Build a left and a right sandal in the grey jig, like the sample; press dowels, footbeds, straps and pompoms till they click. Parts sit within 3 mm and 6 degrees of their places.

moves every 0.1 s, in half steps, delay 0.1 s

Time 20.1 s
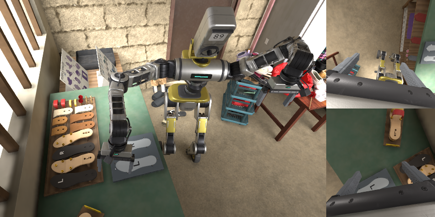C546 R461697344486595472401487506110e459649430 L625642400500600500400500495110e657607461

R402558515489572499500e482532513
R407554519488568501500e484534510
R412550522487562503500
R417546525487558503500
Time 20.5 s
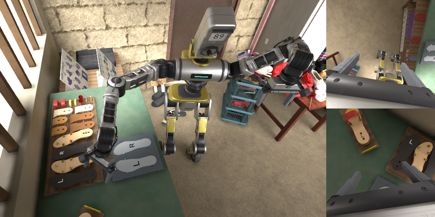C546 R440709347471593476419490557110e455657433 L625642400500600500400500495110e658607461

R424540526487552504500
R429534529488546505500e486522513
R438530529488542505500e487522511
R448524527491536504500e490518511
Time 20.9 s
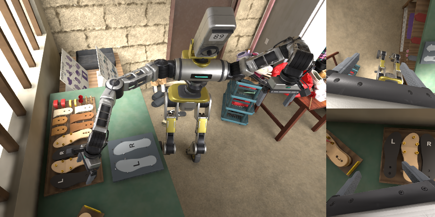C546 R423718353460590480447495585110e452662435 L625642400500600500400500495110e657607461

R457518523493528505500
R464516517494522503500
R472512515494518503500
R481508510496512503500
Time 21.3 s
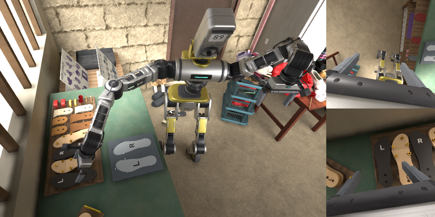C546 R414722358454587484466499594110e450665437 L625642400500600500400500495110e657608461

R490504506499506502500
hold
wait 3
R501498498
hold
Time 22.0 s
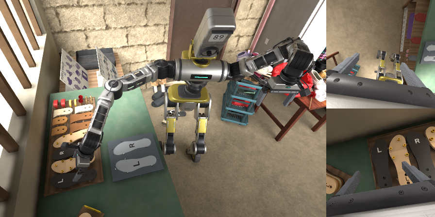C546 R412723359452587485470500595110e450666438 L625642400500600500400500495110e657608461

R501500498
hold
hold
R502504501500500500460
R502522501500500500460
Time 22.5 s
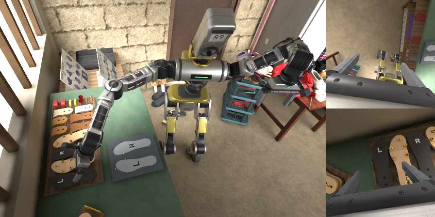C546 R412723359452587485470500595110e450666438 L625642400500600500400500495110e657608461

R502544501500500500460
R503560499498500499490
R503566499
R502564501
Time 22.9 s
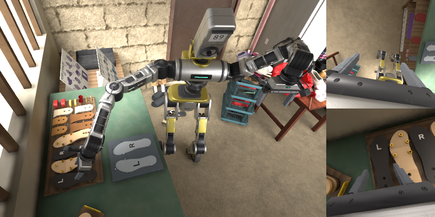C546 R413731359452587485470500595067e451669437 L625642400500600500400500495110e657608461

R502556501
R500544500
R501530498
R501516498
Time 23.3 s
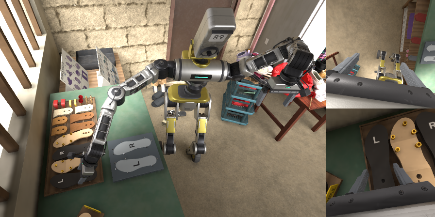C546 R413744359452587485470500595067e453675435 L625642400500600500400500495110e657608461

R500504500
hold
hold
R500500500500500500480
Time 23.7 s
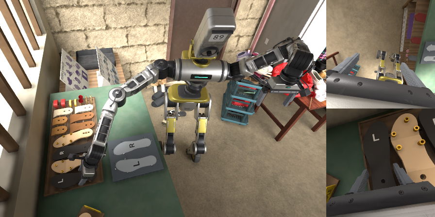C546 R413746359453587484470501595067e454676434 L625642400500600500400500495110e657608461

hold
hold
hold
R499498502
R499486502500500500494
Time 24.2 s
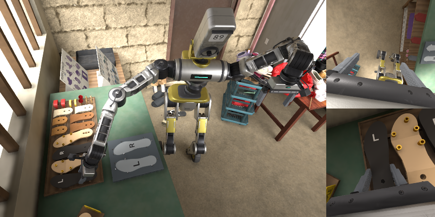C546 R413746359453587484470501595050e454676434 L625642400500600500400500495110e657608461

R502472501
R518462505
R537458510
R564466520
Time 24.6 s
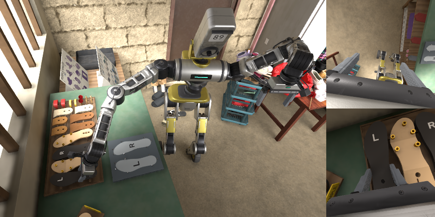C546 R415741359453587484470501595050e451673437 L625642400500600500400500495110e657608461

R589478528
R601488532
R602494533
R603498531
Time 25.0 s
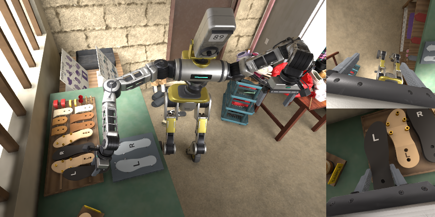C546 R432735365452586484470501595050e446669443 L625642400500600500400500495110e657608461

R602498530
R603498531
R605500532
R605500532e522498471
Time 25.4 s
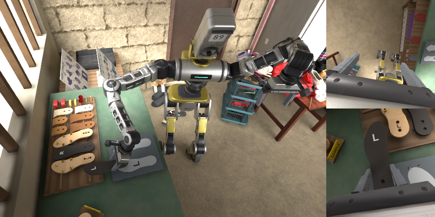C546 R455734372452586484470501595050e447669442 L625642400500600500400500495110e657608461

R603500531
R602504530
R595512529
R569518522
